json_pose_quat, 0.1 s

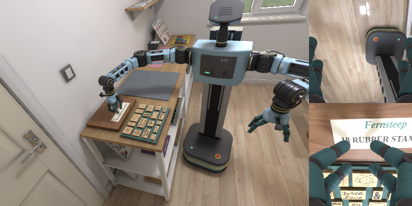R 478 -553 98, 0 1 -100, -99 -17 0, 25, tips 18 -21 131, 19 20 131, -19 21 131, -19 -21 131. L 431 286 181, 0 0 -100, 0 -100 0, 112, tips 19 66 131, 19 -66 131, -19 -66 131, -19 66 131. Base. Camera 1023 110 777, -65 -42 -64, -45 88 -12
{"right": {"position": [0.478, -0.553, 0.098], "rotation": [0.002, -0.763, 0.646, 0.004], "gripper": 0.025, "thumb": [0.018, -0.021, 0.131], "index": [0.019, 0.020, 0.131], "middle": [-0.019, 0.021, 0.131], "ring": [-0.019, -0.021, 0.131]}, "left": {"position": [0.431, 0.286, 0.181], "rotation": [0.000, 1.000, 0.000, -0.001], "gripper": 0.112, "thumb": [0.019, 0.066, 0.131], "index": [0.019, -0.066, 0.131], "middle": [-0.019, -0.066, 0.131], "ring": [-0.019, 0.066, 0.131]}, "base": [0.000, 0.000, 0.000]}

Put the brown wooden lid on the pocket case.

{"right": {"position": [0.463, -0.618, 0.099], "rotation": [0.000, -0.766, 0.643, 0.001], "gripper": 0.027, "thumb": [0.018, -0.022, 0.132], "index": [0.019, 0.021, 0.131], "middle": [-0.019, 0.022, 0.131], "ring": [-0.019, -0.022, 0.132]}}
